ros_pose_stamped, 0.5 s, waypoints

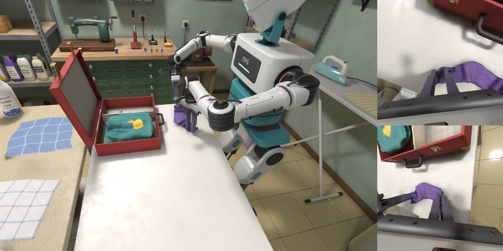R 385 -211 39, 1 53 -85, -19 -83 -52, 4. L 357 -18 20, -4 8 -100, 48 -88 -8, 26. Base. Camera 618 729 681, -24 -74 -63, -96 26 7
right_pose: {position: {x: 0.3848, y: -0.2109, z: 0.0394}, orientation: {x: -0.957, y: 0.095, z: 0.022, w: 0.275}}
right_gripper: {position: 0.0041}
left_pose: {position: {x: 0.3573, y: -0.0180, z: 0.0197}, orientation: {x: -0.968, y: -0.246, z: 0.008, w: 0.041}}
left_gripper: {position: 0.0256}
base: {forward: 0.0000, left: 0.0000, turn_left: 0.000}

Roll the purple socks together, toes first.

right_pose: {position: {x: 0.3848, y: -0.2107, z: 0.0395}, orientation: {x: -0.956, y: 0.096, z: 0.022, w: 0.275}}
right_gripper: {position: 0.0000}
left_pose: {position: {x: 0.3598, y: -0.0221, z: 0.0197}, orientation: {x: -0.969, y: -0.246, z: 0.002, w: 0.022}}
left_gripper: {position: 0.0341}
base: {forward: -0.0001, left: 0.0000, turn_left: 0.000}
